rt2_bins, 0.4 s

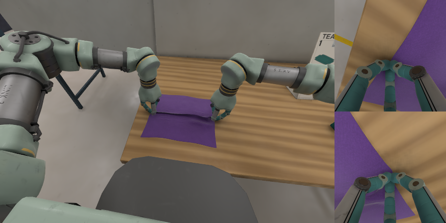R 500 -147 816, 0 0 -100, -87 -49 0, 0, tips 0 -5 146, 3 5 147, -7 3 145. L 497 142 816, 0 0 -100, 86 -51 0, 0, tips 0 5 147, 5 -4 148, -9 -6 147. Base. Head 9 49. Camera 103 11 1277, 65 10 -75, 15 -99 0

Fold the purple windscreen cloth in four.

0 128 128 140 128 128 128 218 128 128 128 128 128 128 128 128 128 128 128 141 128 128 128 211 128 128 128 128 128 128 128 128 128 128 128 128 128 128
